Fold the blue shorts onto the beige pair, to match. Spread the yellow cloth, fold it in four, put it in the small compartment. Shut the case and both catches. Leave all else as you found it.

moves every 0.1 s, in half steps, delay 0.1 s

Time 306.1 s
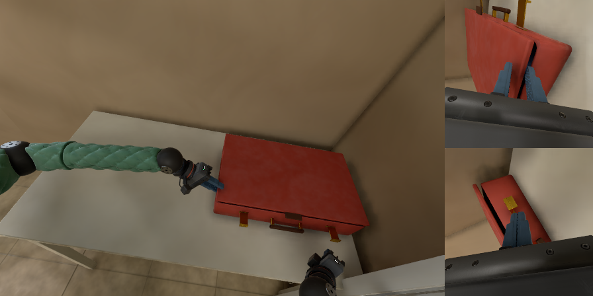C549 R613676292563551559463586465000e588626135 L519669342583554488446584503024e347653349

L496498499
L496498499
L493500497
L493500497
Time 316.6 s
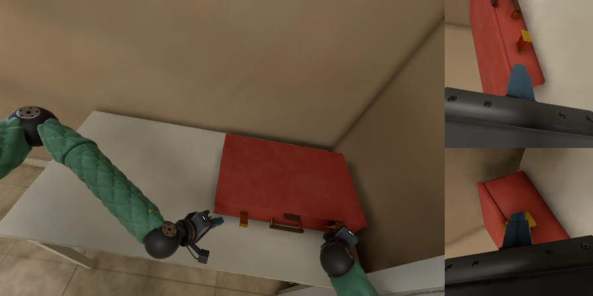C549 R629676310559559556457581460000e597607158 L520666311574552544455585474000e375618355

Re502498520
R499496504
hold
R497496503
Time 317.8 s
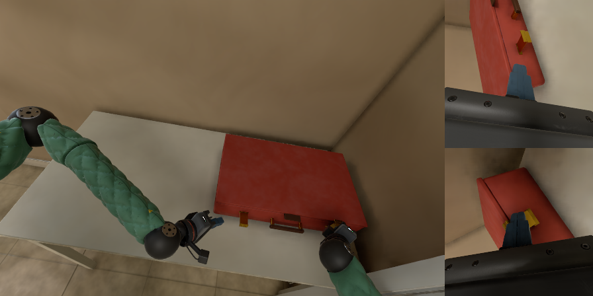C549 R630675312559559555457581460000e597607160 L520666311574552544455585474000e375618355

hold
R498496498
L498496498
hold
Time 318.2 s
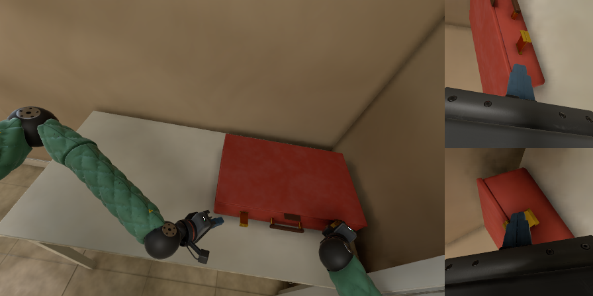C549 R630675313559559555457581460000e597607160 L520666311574552544455585474000e375618355

hold
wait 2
R492496492 L501500494500498500500
R490498482 L504502489498494502500
R490500472 L507506484497492503500
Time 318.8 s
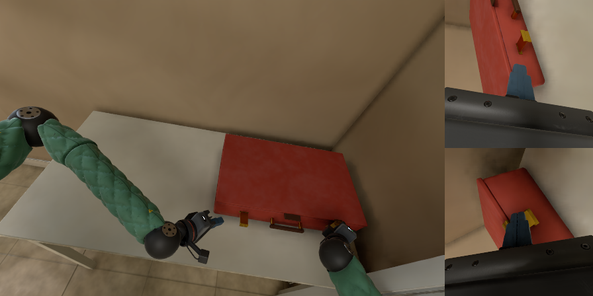C549 R629675312559559555457581460000e597607160 L520666311573552544455585474000e375618355

R489498468 L511508483497490503500
R487496468498500500500 L515516482497488505500
R485494470498500502500 L517520484497486505500
R481492471497500503500 L521526485497484505500
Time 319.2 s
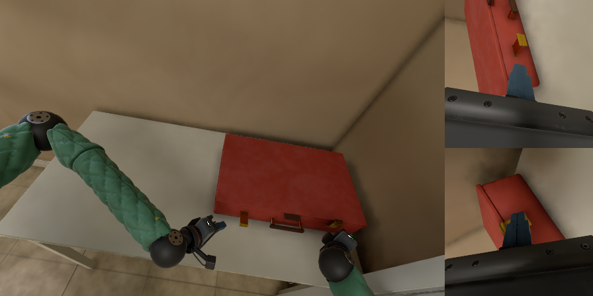C549 R627676306559559555457581459000e596609154 L523668308569555548455584469000e382620353

R477492470497500503500 L524528489497486505500
R472486473497498503500 L528534490497488503500
R470482476497500505500 L531538491498492502500
R467478479497500505500 L534542495e541528481
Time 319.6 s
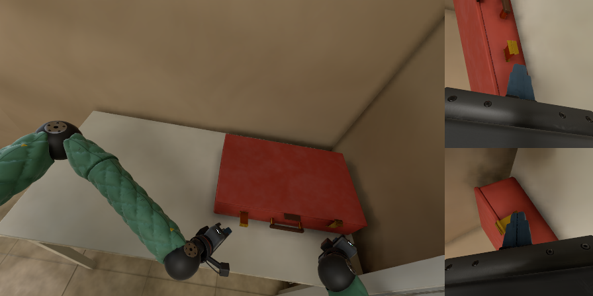C549 R623674300557562554455578457000e594611146 L529677306561559553456581461000e395628348

R466476483497500503500 L534542499e537524482
R464474487497500503500 L532540507e529524483
R463470490497500503500 L532534515
R466470493497500503500 L528524523
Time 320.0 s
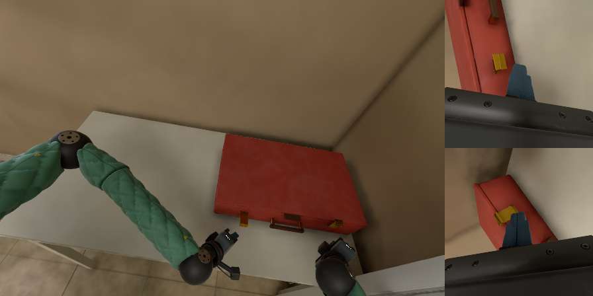C549 R616670297555565552453576455000e593611143 L537686306560559554456581461000e400632345

R468474495 L524520525
R471476498498500502500 L520514526
R477478499498500502500 L515508523
R486484501 L509502514
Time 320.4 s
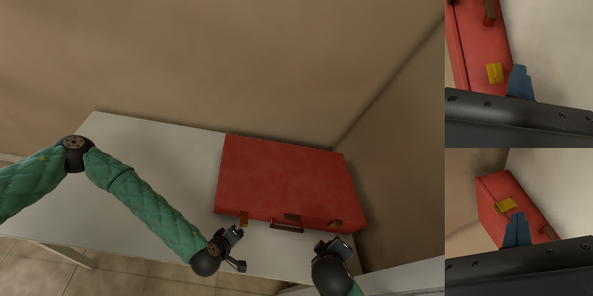C549 R610665296554567551452575454000e593611143 L542690312560559554456581461000e401634344

hold
hold
hold
hold
L495490497500500498500
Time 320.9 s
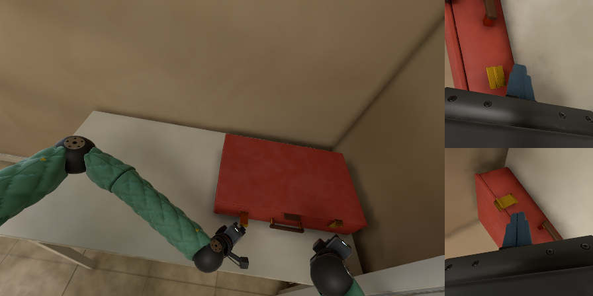C549 R609664296554567551451574454000e593611144 L543690313561559554456581461000e402634344

L495482495
L497478495
L497476495e512488497
L497476495e508484500
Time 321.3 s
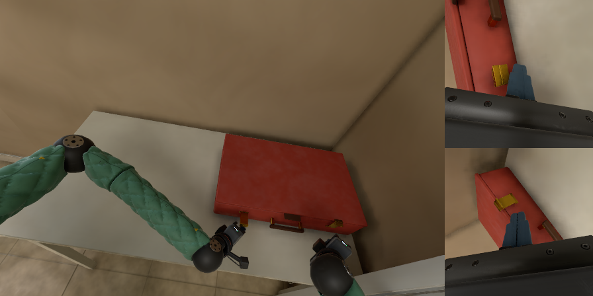C549 R609664296554567551451574454000e593611144 L543687312561558553456581461000e401632344

L497474497
L498476500
L499474504
L499476506
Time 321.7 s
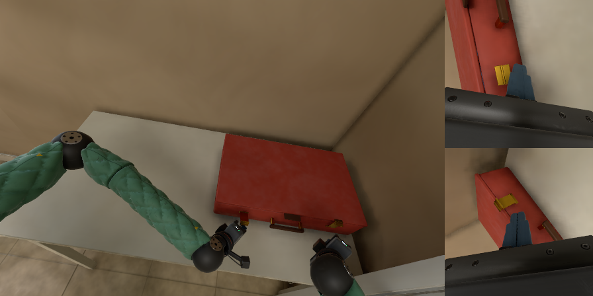C549 R609664296554567551451574454000e593611144 L543683312561559553456581461000e401629345

L500478508
L500482510
L501482512
L499482513
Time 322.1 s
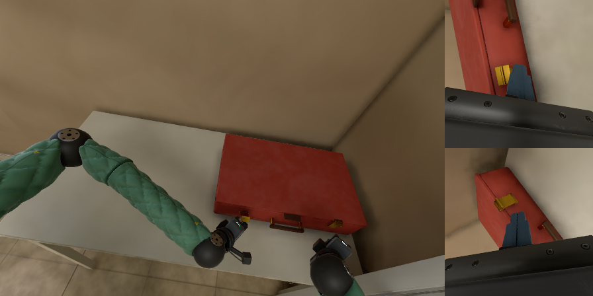C549 R609664296554567551451574454000e593611144 L543679314561559553456581461000e401627346

L499484513
L498488511
L498490511
L500492508
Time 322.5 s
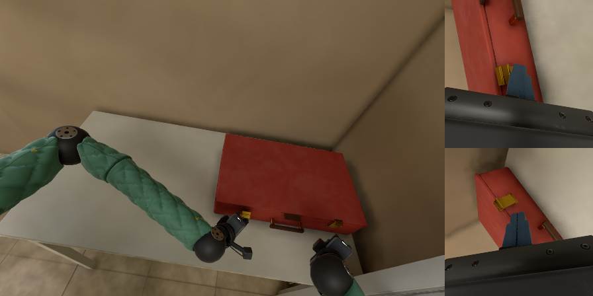C549 R609664296554567551451574454000e593611144 L543677317561559553456581461000e399625346

L499492506
L498494502
hold
hold
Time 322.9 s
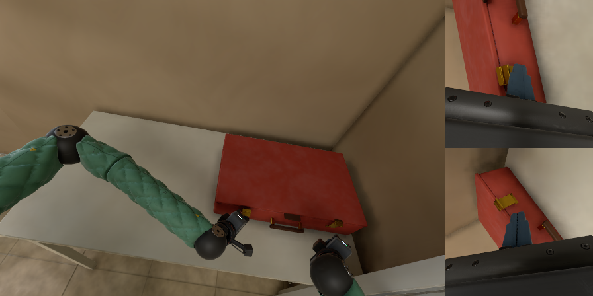C549 R609664296554567551451574454000e593611143 L544676318561559553456581461000e399625347

L498496500
L498494502
L497494505500500502500
L497494505
L499494504
